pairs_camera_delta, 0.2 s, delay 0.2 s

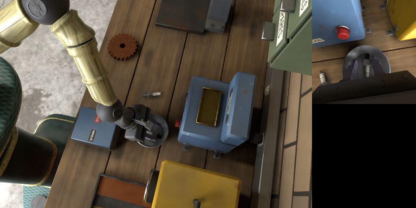R -3 95 923, 57 36 74, -18 93 -31, 40. Camera 938, -2 -32 -95

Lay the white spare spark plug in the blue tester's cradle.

position x=-5 y=-15 z=-29 rotation rx=-0.1 ry=+0.3 rz=-0.6
